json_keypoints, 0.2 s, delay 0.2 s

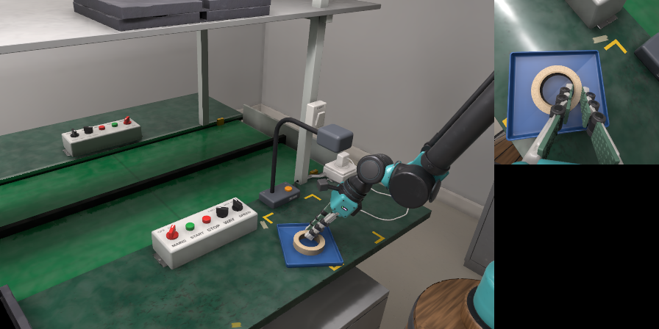R 682 114 50, 40 34 -85, 65 -76 0, 15. Camera 93 844 765, 67 -56 -49, -62 -78 3
{"arm": {"points": [634.8, 73.8, 151.9, 671.1, 127.6, 49.5, 693.7, 101.4, 49.6]}}

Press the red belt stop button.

{"arm": {"points": [635.4, 74.0, 152.1, 664.5, 135.8, 49.5, 700.9, 93.6, 49.6]}}
